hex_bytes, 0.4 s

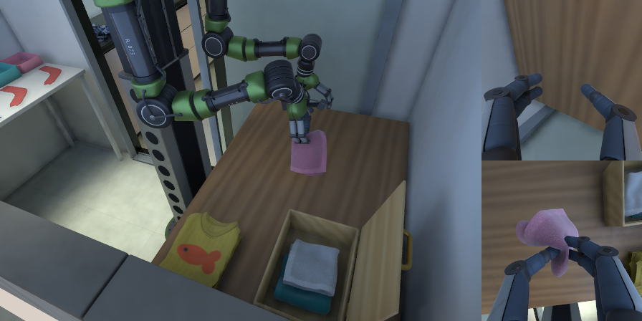R 153 590 700, 23 96 -14, -44 -3 -90, 5, tips 0 -10 142, 12 12 144, -12 12 144. L 260 675 983, 46 85 -26, -74 53 41, 59, tips 0 39 146, 12 -38 147, -12 -37 147. Base. Camera 813, -5 69 72, 100 7 0

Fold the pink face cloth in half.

88D87E766861970801FFF80080080080080080080080080080080080080080080086A800800800800800800800800800800800800
